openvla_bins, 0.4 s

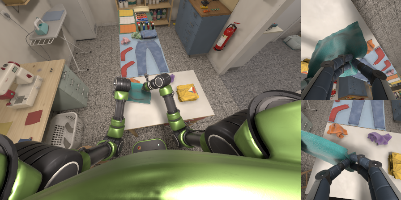R -22 -103 778, -11 -9 99, 92 -37 7, 0, tips 0 -10 145, 12 6 147, -12 3 146. L -180 -105 782, 12 9 99, -78 -60 15, 0, tips 0 10 145, 12 -3 146, -12 -5 146. Base. Head -9 63. Camera 1771, 0 -45 -89

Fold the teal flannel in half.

128 121 115 128 128 128 0 128 128 128 128 128 128 128 128 128 128 122 115 128 128 128 0 128 128 128 128 128 128 128 128 128 128 128 128 128 128
